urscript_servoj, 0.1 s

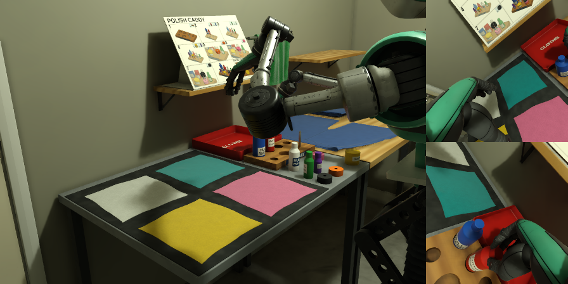R joints 58 31 -39 63 59 -64 -16, 659 -227 943, 0 0 -100, 87 49 0, 15, tips 16 31 124, 22 60 125, 4 60 126, -12 55 122, -27 56 109. L joints 73 30 -50 107 45 -104 53, 522 85 1136, 0 0 -100, -100 0 0, 96, tips 15 12 123, 21 -106 124, 4 -106 125, -12 -107 122, -28 -104 102. Torso joints 310. Base. Camera -217 1057 1365, 65 -70 -30, -74 -67 -3
servoj([1.0163, 0.5364, -0.6823, 1.1017, 1.0283, -1.1177, -0.2778]) # right
rq_move(216) # right
set_thumb([0.016, 0.031, 0.124]) # right
set_index([0.022, 0.060, 0.125]) # right
set_middle([0.004, 0.060, 0.126]) # right
set_ring([-0.012, 0.055, 0.122]) # right
set_little([-0.027, 0.056, 0.109]) # right
servoj([1.2818, 0.5200, -0.8706, 1.8597, 0.7781, -1.8081, 0.9279]) # left
rq_move(0) # left
set_thumb([0.015, 0.012, 0.123]) # left
set_index([0.021, -0.106, 0.124]) # left
set_middle([0.004, -0.106, 0.125]) # left
set_ring([-0.012, -0.107, 0.122]) # left
set_little([-0.028, -0.104, 0.102]) # left
set_torso([0.310])
set_base([0.000, 0.000, 0.0000])

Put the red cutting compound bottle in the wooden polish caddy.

servoj([1.0160, 0.5372, -0.6819, 1.1037, 1.0284, -1.1184, -0.2772]) # right
rq_move(254) # right
set_thumb([0.017, 0.047, 0.119]) # right
set_index([0.021, 0.052, 0.123]) # right
set_middle([0.004, 0.053, 0.122]) # right
set_little([-0.027, 0.057, 0.109]) # right
servoj([1.2816, 0.5205, -0.8704, 1.8607, 0.7783, -1.8083, 0.9283]) # left
set_base([0.000, 0.000, 0.0001])
